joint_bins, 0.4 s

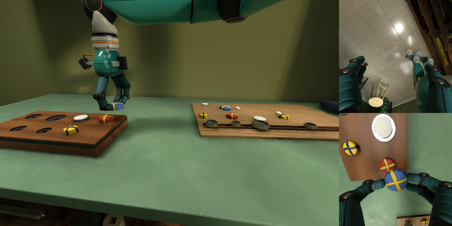R joints 98 58 -71 89 89 -87 102, 557 -183 73, 0 0 -100, 66 -75 0, 39, tips 0 -28 130, 12 28 131, -12 28 131. L joints -43 96 101 119 -61 115 -48, 272 425 312, -1 1 -100, 12 -99 -1, 126, tips 0 75 145, 12 -74 147, -12 -74 147. Torso joints 411. Base. Head -40 21. Camera 171 -60 199, 71 -60 -36, -64 -77 0

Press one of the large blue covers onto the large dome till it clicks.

139 88 125 79 124 126 120 50 128 128 128 128 128 128 128 128 128 128 128 128 128 128 128 128 255 128 128 128 128 128 128 128 128 128 128 128 128 128 128 128
